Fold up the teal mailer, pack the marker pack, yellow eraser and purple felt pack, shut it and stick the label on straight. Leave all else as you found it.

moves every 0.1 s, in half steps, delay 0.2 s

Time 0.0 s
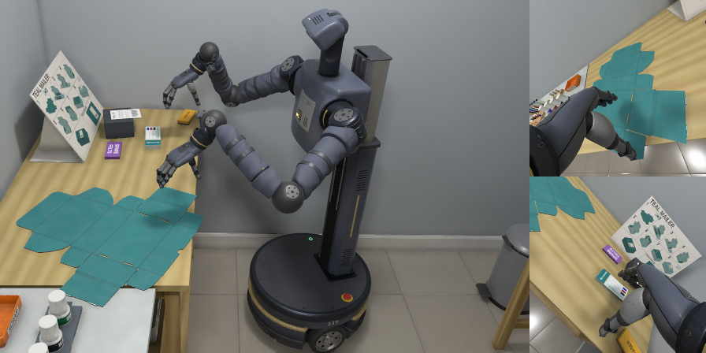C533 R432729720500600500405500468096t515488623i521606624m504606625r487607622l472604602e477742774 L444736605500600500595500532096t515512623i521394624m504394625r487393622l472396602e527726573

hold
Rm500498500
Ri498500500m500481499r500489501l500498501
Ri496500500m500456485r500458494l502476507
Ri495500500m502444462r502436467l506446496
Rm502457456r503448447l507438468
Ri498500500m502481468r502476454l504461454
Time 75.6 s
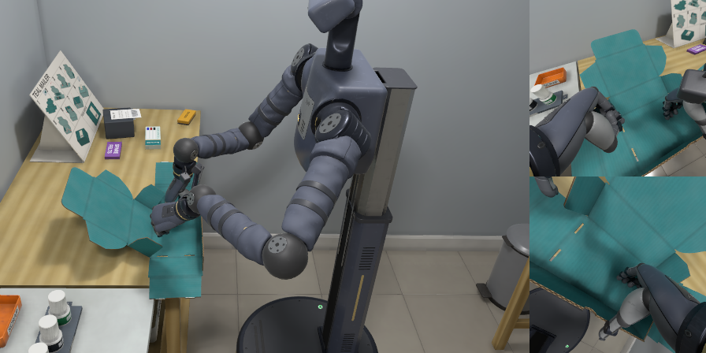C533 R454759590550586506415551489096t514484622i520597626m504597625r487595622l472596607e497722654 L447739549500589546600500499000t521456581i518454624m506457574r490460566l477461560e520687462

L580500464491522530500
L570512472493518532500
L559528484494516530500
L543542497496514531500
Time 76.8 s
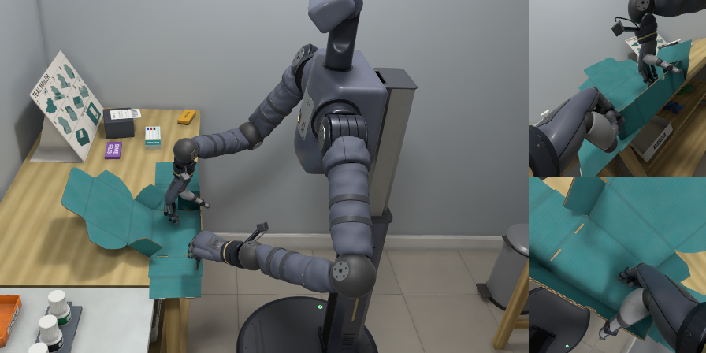C533 R454759590551586506415551489096t514485622i520596626m504597625r487595622l472596607e497722654 L466754541469584544583547469000t521456581i518455623m506457574r490460566l477461560e551694460

L464498521504504476500i499496501
L465500530505504472500i499495502
L469500542508506467500i499495501
L477500555510506463500i499496501
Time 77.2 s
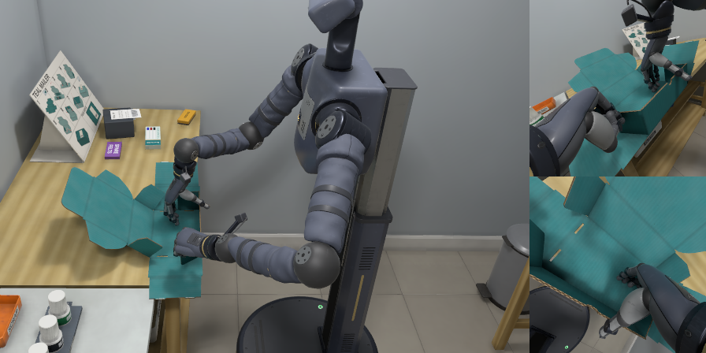C533 R454760590550586506414550489096t514486622i520596626m504597625r487595622l472596607e497722654 L458754544485587548588533467000t521456581i518455624m506457574r490460566l477461560e531686458

L493500568510504463500i499495501
L508502566508502467500
L520504549509502472500i499495502
L519498530508502481500i498494502
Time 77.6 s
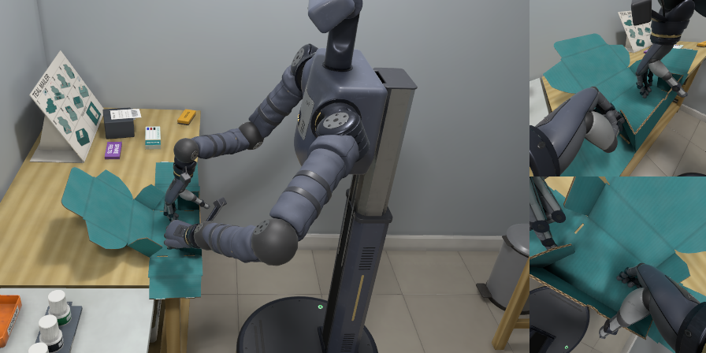C533 R454760590550586506414550489096t514486622i520596626m504597625r487595622l472596607e497722654 L455754556509584554593512465000t521456581i518454624m506457574r490460566l477461560e509676464

L506488509504500491500
L491474492503500495500i499498500
L474456478507498497500
L463448465511494495500i500501500
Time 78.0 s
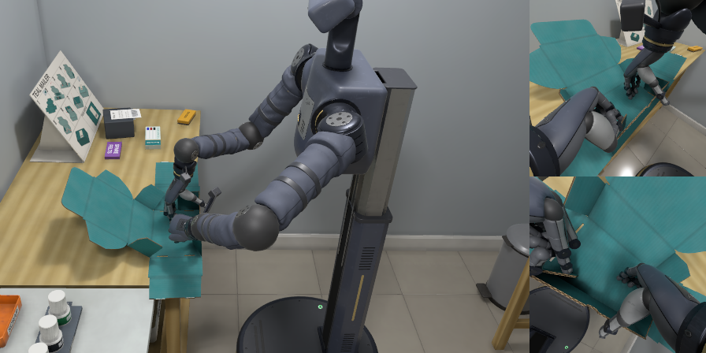C533 R454760590550586506414550489096t515486622i520596626m504597625r487595622l472596607e497722654 L459753563521579558594501465000t521456581i516448626m506457574r490460566l477461560e502672468

L458452455517486490500i500501500
L454460450522480488500i500501500
L457466449526476486500
L459470450526474486500
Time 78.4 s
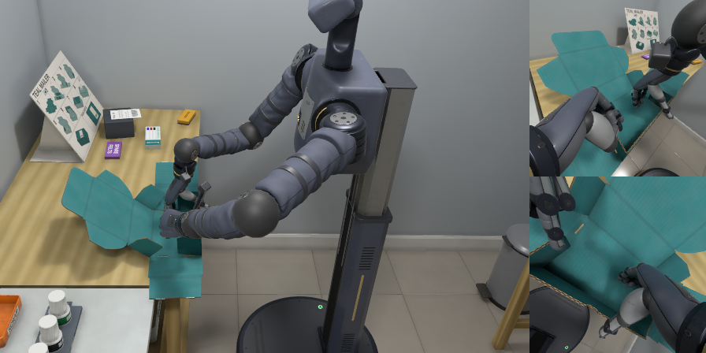C533 R454760590550586506414550489096t515486622i520596626m504597625r487595622l472596607e497722654 L452743556521573565595499470000t521456581i517450625m506457574r490460566l477461560e502661465

L459472453523474487500
L465476459521478487500
L472482469517484490500
L480488479511490495500
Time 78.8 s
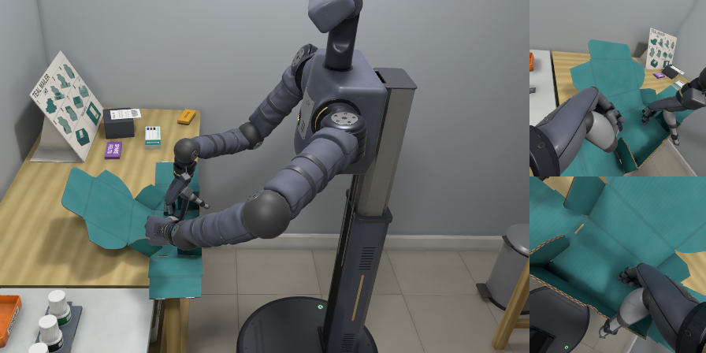C533 R454760590550586506414550489096t515486622i520596626m504597625r487595622l472596607e497722654 L443735546514558581599494487000t521456581i517452625m506457574r490460566l477461560e507659462

hold
L497500498501498498500
hold
L497502501
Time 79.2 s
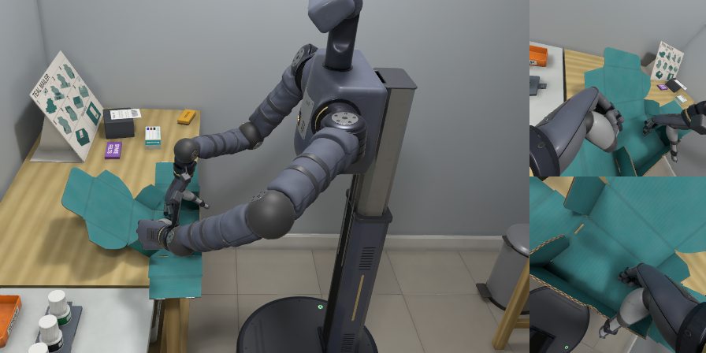C533 R454760590550586506414550489096t515486622i520596626m504597625r487595622l472596607e497722654 L439732542509550586599490495000t522456581i517452625m506457574r490460566l477461560e508658461

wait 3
Lt500500501i500498501
Lt499501515i498485504
Lt497517537i498467504
Lt494545541i498456501l501500499
Lt495550528i500460497
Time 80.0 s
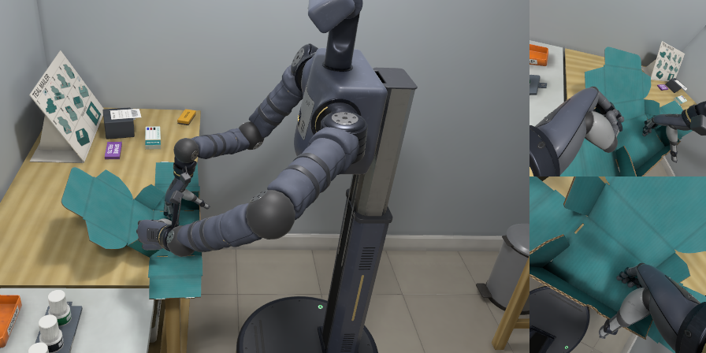C533 R454760590550586506414550489096t515486623i520596626m504597625r487595622l472596607e497722654 L439732542509550586599490495000t521456584i517449626m506457574r490460566l477461560e508658461

Lt497540508i500473495
Lt499520499i500483496l501500500
Lt500509498
hold
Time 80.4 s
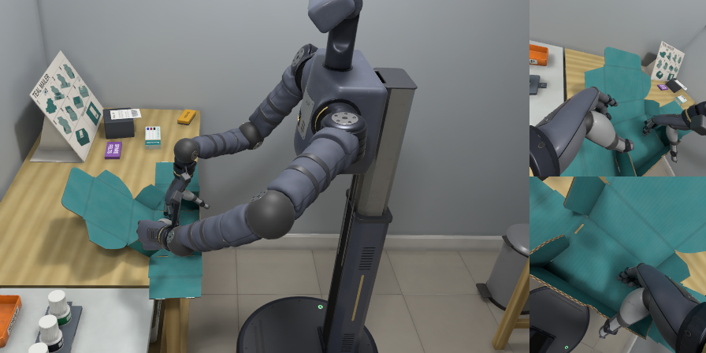C533 R454760590550586506414550489096t515486623i520596626m504597625r487595622l472596607e497722654 L439732542509550586599490495058t515503625i515405627m506457574r490460566l478461559e508658461

hold
hold
hold
hold
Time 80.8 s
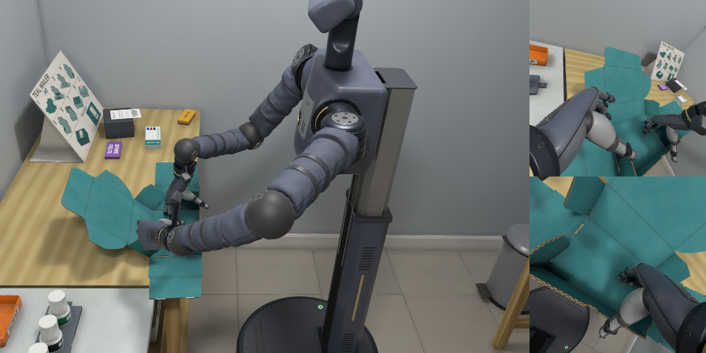C533 R454760590550586506414550489095t515487623i520596626m504597625r487595622l472596607e497722654 L439732542509550586599490495071t515512623i515396624m506457574r490460566l479461559e508658461

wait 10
L491510503508496498500t500489501i500506501e504528501
L483520508517492497500t500483501i500512501
L475532512524486497500t500484501i500512501
L469536518529482496500t500494500i500507499
L467540516533480494500t500497500i500497499
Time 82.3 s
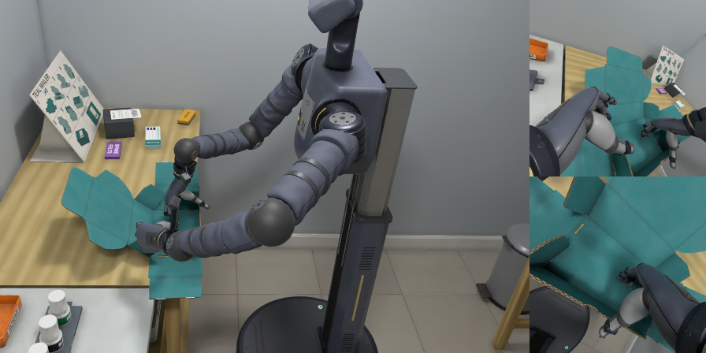C533 R454760590550586506414550489095t515487623i520596626m504597625r487595622l472596607e497722654 L437734543506542590599489498054t516500624i515406627m506457574r490460566l479461559e509663461

L467538516533482494500t500488500i500506500m500500499r500500499l500500499
L472538517531484494500t500497500i500503500m500499500r499500500l500500501
L478538514525486495500i500504500m500500501l500500501
L492538509514490497500i500501500m500500501
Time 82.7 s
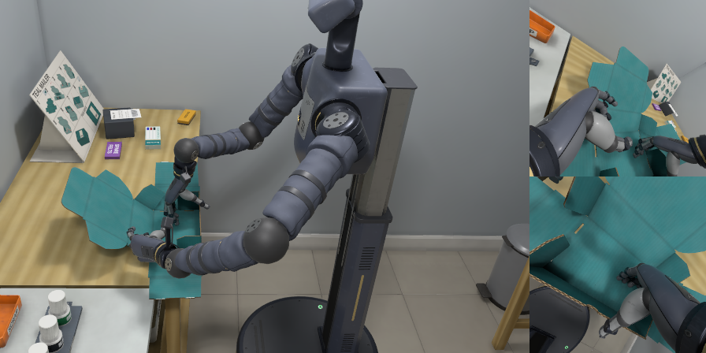C533 R454760590550586506414550489095t515487623i520596626m504597625r487595622l472596607e497722654 L430741547495520598598484508042t516491624i515411626m506456574r490460566l479461559e507679466

L504534505506494499500
L517522504t499501500r501500500l500500499
L528512505
L535502505
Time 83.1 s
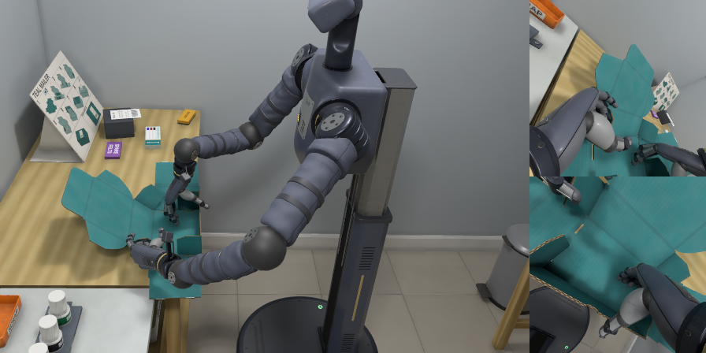C533 R454760590550586506414550489095t515487623i520596626m504597625r487595622l472596607e497722654 L429748549490510599597481512043t516493624i515413626m506456575r489460566l479461560e507689471

L541500504
L543502505
L543504505i498502499
L538508504
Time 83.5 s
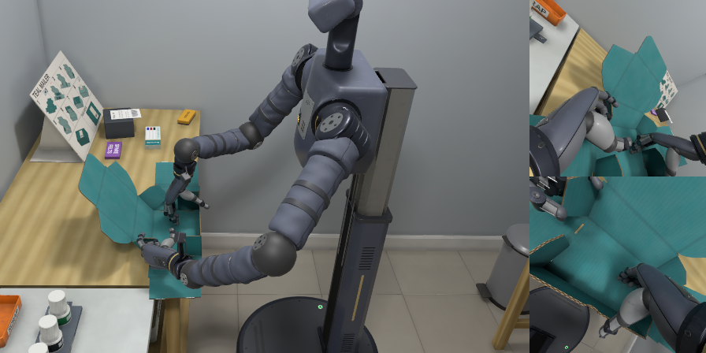C533 R454760590550587506414550489095t515487623i520596626m504597625r487595622l472596607e497722654 L437748550489510599598482513044t515493624i517412626m506456575r490460566l478461559e512690469

L533512505i497502499
L528514505i496500500e511500495
L525518502501500498500
L521522502500502507500
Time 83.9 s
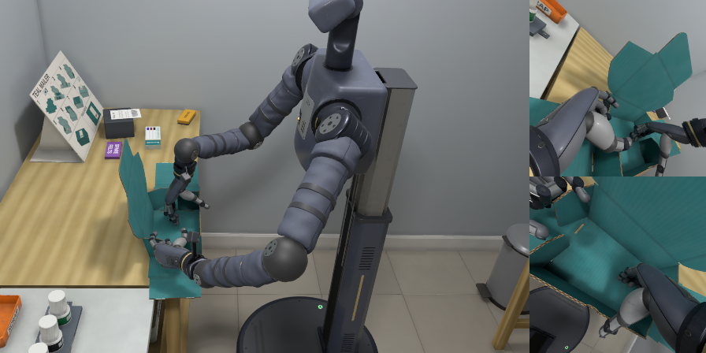C533 R454760590550587506414550489095t515487623i520596626m504597625r487595622l472596607e497722654 L445748551489510599598483513043t515493624i517415625m506456575r490460566l478461559e518691466

L518526502497502515500
L512528501495500525500i496497499
L506530499495500528500
L504526501498500518500i495497499
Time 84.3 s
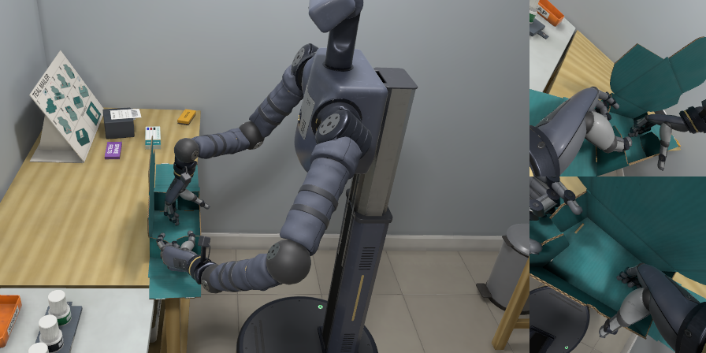C533 R454759590550587506414550489095t515487623i520597626m504597625r487595622l472596607e497722654 L449750551488510599599493512042t515493624i516416626m506456575r490460566l478461559e520693466

Lt494500500
L500520500t491501500i496498500
L500520500t489502500
Rt500507502i501500500 Lt487502500
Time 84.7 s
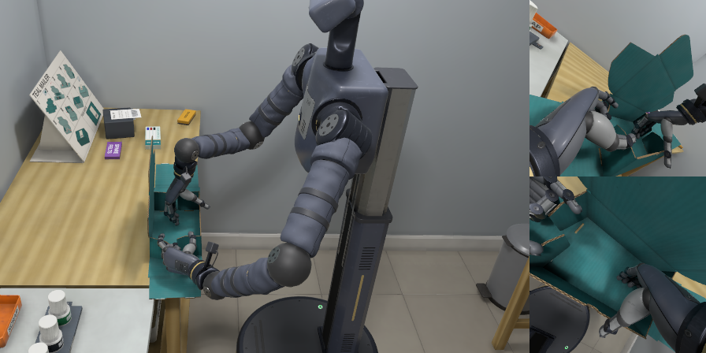C533 R454759590550587506414550489095t515487623i520597626m504597625r487595622l472596607e497722654 L449751551487509599599506513042t524492624i515413625m506456575r490460566l478461559e521697469

Rt500505502i500501500m500501500 Lt485502499
Rt500504501 Lt487500500i498499500
Rt500503501i500502500 Lt491495500i500504500m500500498r500500499
Rt500502501m500501500 Lt492491500i500508500m500500497r500500497l501500497
Lt492491500i500509500m500500497
Ri501503499 Lt491493500m500500497r500500497
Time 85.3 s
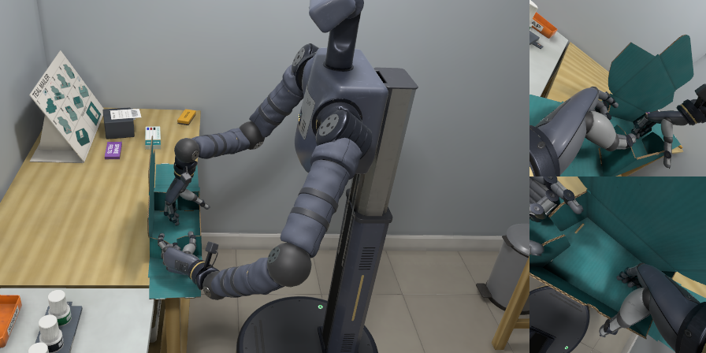C533 R454760590549587506414550489095t515488623i520597626m504598625r487595622l472596607e498722654 L449751551487509599599506513042t524491625i516413626m506456574r490460566l478461559e521697469

Rt501506502i501502499 Lt491498500i498505500m500500497r500500497l501499497
Rt501509503i501500500m500499500 Lt491501500i498502500m500500497
R508508503503500499500 Lt491499499i498502499m500500497r499499497l500499498
R518496505501500506500 Lr499499499
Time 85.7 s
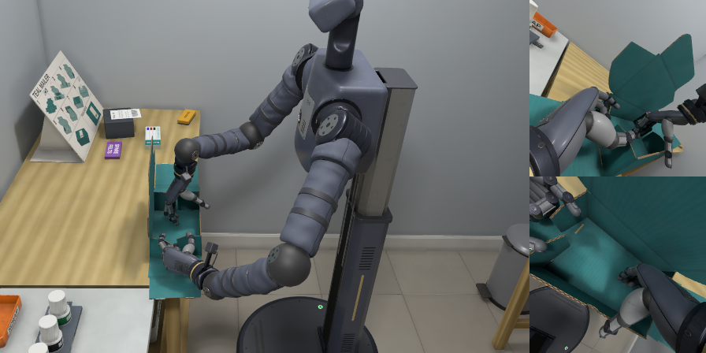C533 R454760590549587506414550489096t514486622i520596626m504598625r487595622l472596607e498722654 L449752551487509599599505513035t524486625i517417626m506456570r491460562l479461556e521698469

R525482505499500512500 Lt491500500i498502500m501500500l500500501
R525466505499500516500t500507502i500496500m500497500r500497500l500498501 Li498501500m500500502r500500502
R519448503498498513500t500506501i500496500 Ll500501502
R508428506498494506500t500498499i500502499r500499500l501500500 Lt491500500m500500502r500500502l500501502
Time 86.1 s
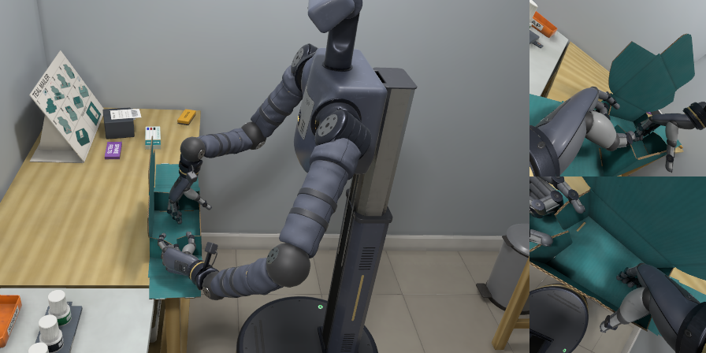C533 R457758591545589506412546489088t515494625i521596626m504597625r487595622l472596607e500723656 L449752552487509599599505513036t525488624i517418625m506456568r490459560l479460554e521698469

R497428512498484503500t500505499i500496499m500491500r500496500l501496501 Lt491501500i498501500m500500502r500500502
R489450519497472505500i500492499m500488500r500496500 Lm500500502l500500502
R488472525496466507500t500507499i500490500r500496500l500497501 Lm500500502
R488484528496464507500t500508499i500496500r500496500l500495501 Lr500500501
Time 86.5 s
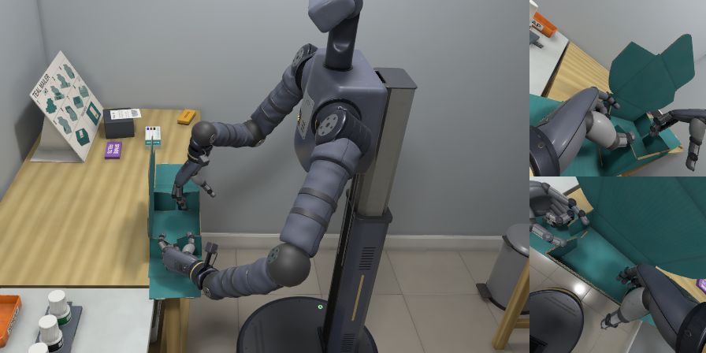C533 R459744592538592506409539483081t515498626i521594626m505593625r487592622l473594608e499721659 L449752551487509599599505513036t525488624i517417626m507456570r490459563l479461557e521698469

R490492522497470505500t500501500i500498500m499499500r500495500 Li497500500m500500501
R493498510496484502500t500514500i500491500m500495500
Rt499503500i500498500m499500500 Ll501500501
Rt500508500i500497500m500498500 Lt491499500i498502499
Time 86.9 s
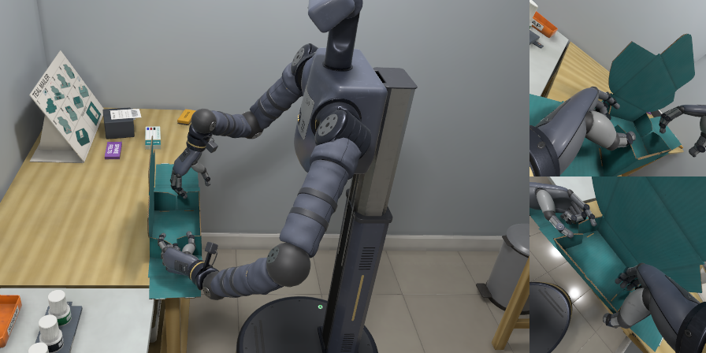C533 R457740598531594512415533460062t516507625i521585626m504583625r487586622l473587609e497718667 L449752552487509599599505513037t525488624i517417626m507456572r490459564l478461558e521698469

R498500499500500500500t501517497i500493499m500497499 L498502499500500500500i498503499m500500499l501500500
Rt502528494i500486498m500493499 Lr500500499l500500499
hold
Rt501512497 L500506500t493498500m500500499l500500499
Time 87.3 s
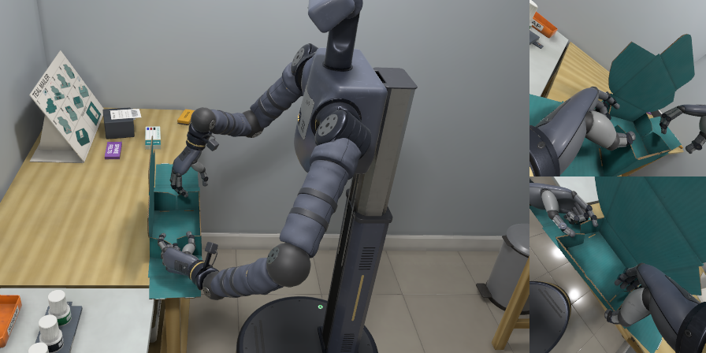C533 R457739598531595512415533458049t515516625i521579626m504581625r487584622l473586609e497718668 L449751551487509599599506513036t524488625i517418625m506456572r490459564l479461559e521697469

Rt500502500i500499500
Rt498476505i500511502m500503501r500495500l500495500 Lt493499500r500500499
Rt498472505i500515502m500508501r500499500l499500500 Li499500500
Ri500513501
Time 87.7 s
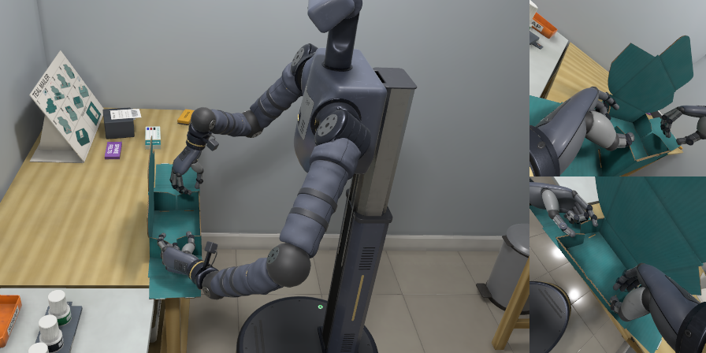C533 R457739598531595512415533458018t517539620i521568624m504575624r487584622l473586609e497718668 L449751551486509599599506513036t522489625i516419625m507456571r490459564l479461557e521697469

Rr500502500l500503500 Lt493499500i499499500m500500501r500500501
Lt493500500l500500501
R498500503500496500500 L503512499498500499500
R494498508499488502500 L506522499495502497500m500500501r500500501
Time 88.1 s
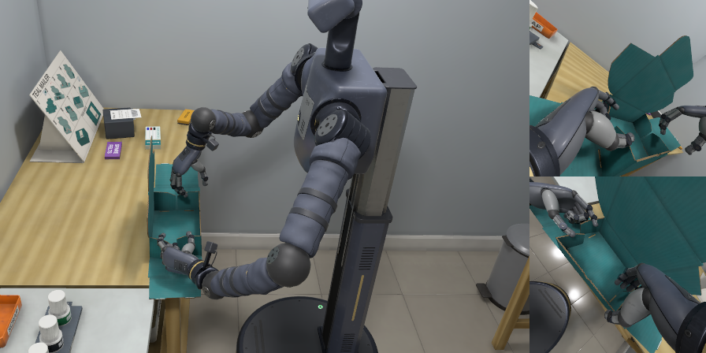C533 R457739598531595512415533458056t515512625i521582626m504582625r487583622l472586609e497718668 L449751551486509599599505513037t522489625i515418625m507456571r490459563l479461557e521697469

R491496513498484503500 L508526498
R491496513498482503500
R489494517497478505500 Lm500500501
R487492520496470507500
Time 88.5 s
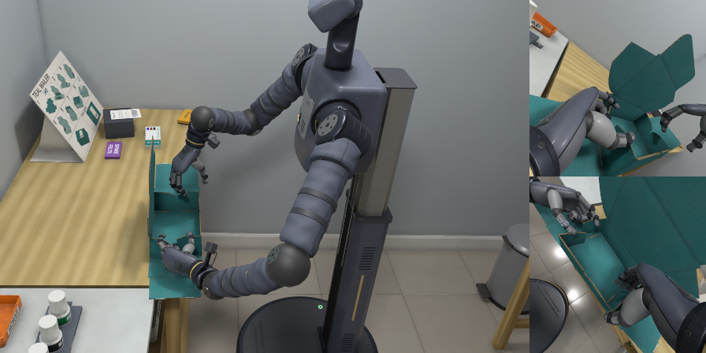C533 R456739600528595513418531452057t515511625i521583626m504583625r487583622l473586609e497717670 L449752551487509599599505513036t524488625i517417625m506456572r490459564l478461558e521697469

R484490523496464507500
R483488525494462508500 Lr500500501
R483490525493464507500
R487492527492464509500
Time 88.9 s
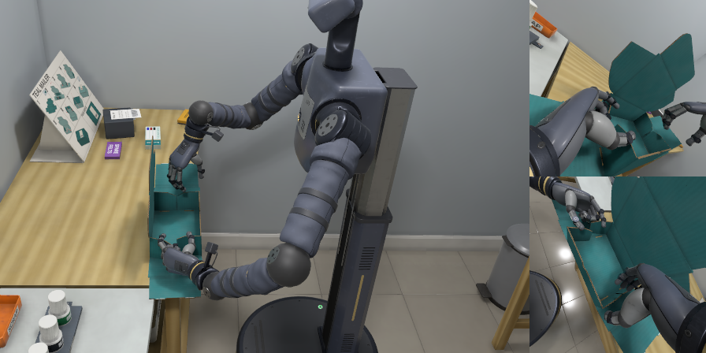C533 R453737604521597516429526435057t515511625i521583626m504583625r487583622l473586609e497714677 L449752551487510599599506513036t525487625i517417625m506456573r490459564l478461558e521697469

R493494532489466509500
R506498538483468510500
R517504543477470509500
R528510548474474509500
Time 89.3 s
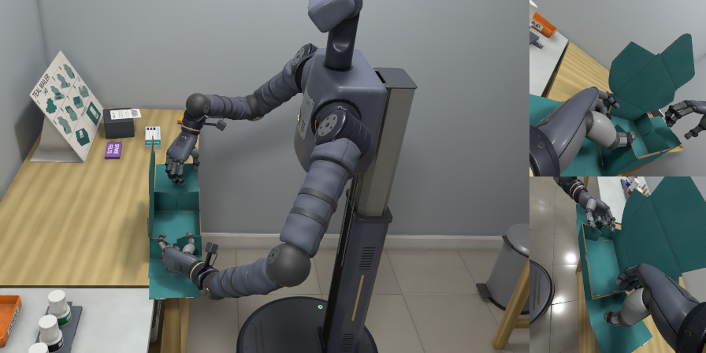C533 R451735610510599514448517416057t515511625i521583626m504583625r487583622l473586609e500710686 L449752551487510599599506513036t525487625i517417625m506456573r490459565l478461558e521697469

R535514552472478510500
R539516553469480510500
R540516551467480509500
R539516550467480509500e582466546
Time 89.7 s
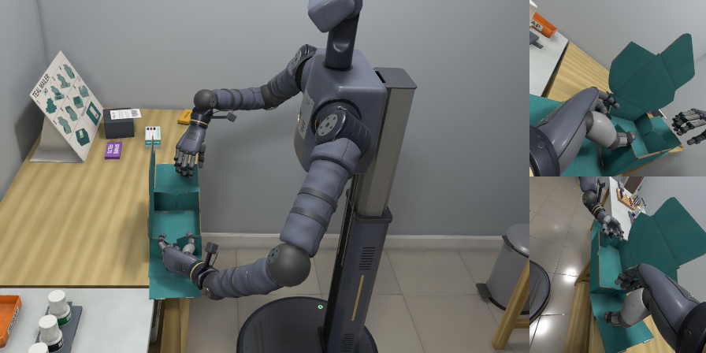C533 R456737620501600496465497406057t515511625i521583626m504583625r487583622l473586609e515705701 L449752551487510599599506513036t525487625i517417625m506456573r490459565l478461558e521697469

R533522551466484511500
R529530553466490511500
R525540556466498511500
R518550556466506511500
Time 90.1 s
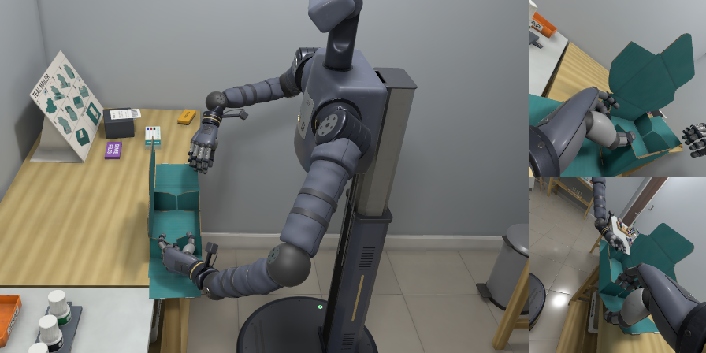C533 R464740630495596471479471407057t515511625i521583626m504583625r487583622l473586609e533698712 L449752551487510599599506513036t525487625i517417625m506456573r490459565l478461558e521698469

R510556553466512511500
R505558549467516509500
R500556543470518509500
R493550536473520508500
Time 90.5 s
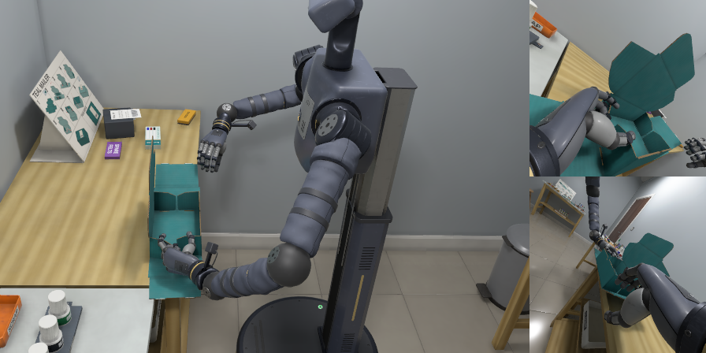C533 R468749642486584448480446418057t515511625i521583626m504583625r487583622l473586609e550703707 L449752551487510599599506513036t525487625i517417625m506456573r490459565l478461558e521698469

R478538521476524508500
R461524505482530509500
R446510490487534508500
R442504482488534507500
